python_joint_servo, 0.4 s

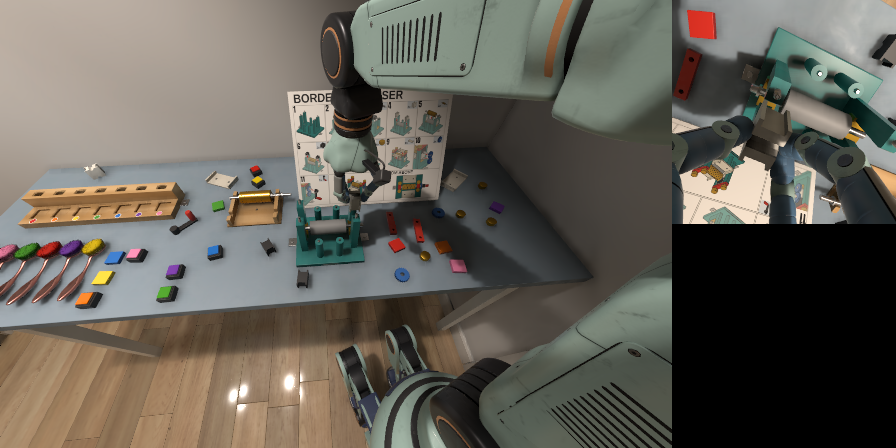R joints -8 -8 102 -1 74 -62, 382 49 164, -2 1 -100, 35 94 1, 14, tips 0 -33 146, 3 2 146, -8 3 147. Torso joints 72. Base. Camera 76 185 507, 57 -20 -80, -34 -94 0
arm.servo_j([-0.136, -0.138, 1.780, -0.015, 1.284, -1.080])
arm.gripper.move(0.014)
arm.move_thumb(0.000, -0.033, 0.146)
arm.move_index(0.003, 0.002, 0.146)
arm.move_middle(-0.008, 0.003, 0.147)
torso.move(0.072)
base.move(0.000, 0.000, 0.000)

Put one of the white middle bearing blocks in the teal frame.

arm.servo_j([-0.129, -0.144, 1.798, -0.010, 1.260, -1.114])
arm.gripper.move(0.001)
arm.move_thumb(0.000, -0.027, 0.145)
arm.move_index(-0.005, -0.003, 0.141)
arm.move_middle(0.001, -0.001, 0.142)
